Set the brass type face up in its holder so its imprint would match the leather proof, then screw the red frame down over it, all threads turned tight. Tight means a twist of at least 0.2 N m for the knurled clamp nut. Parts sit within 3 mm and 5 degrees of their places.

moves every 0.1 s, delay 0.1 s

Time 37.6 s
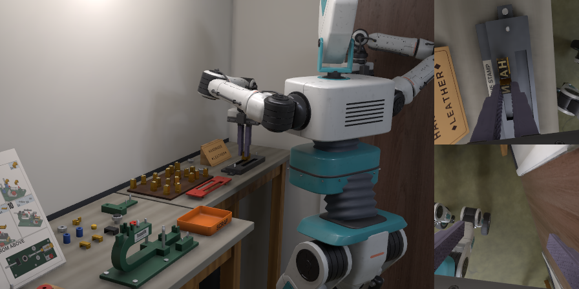C514 R630601807500600500582500558128e700547785 L527648803500600500589500454014e496571735

L501505502
L501507501
L501508502
L501507504
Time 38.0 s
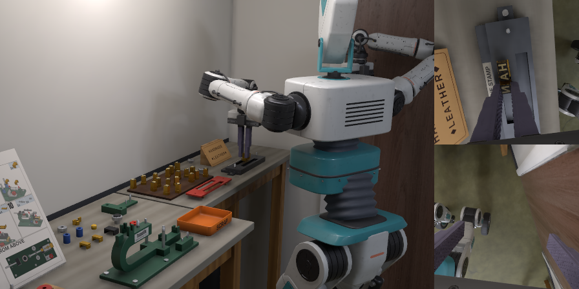C514 R630601807500600500582500558128e700547785 L527650804500600500589500454014e497572736

L501504503
hold
hold
L501501502501500500510
L501501502501500500505
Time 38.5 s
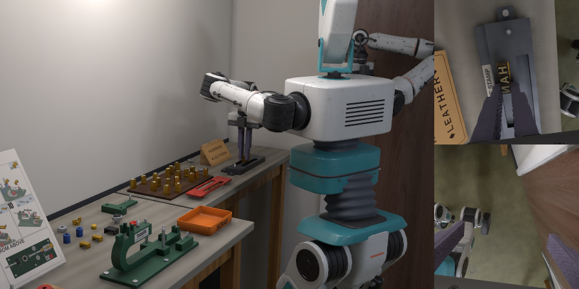C514 R630601806500600500582500558128e700547785 L527652804500600499589500454014e498573737

hold
hold
L500496500
L500489500
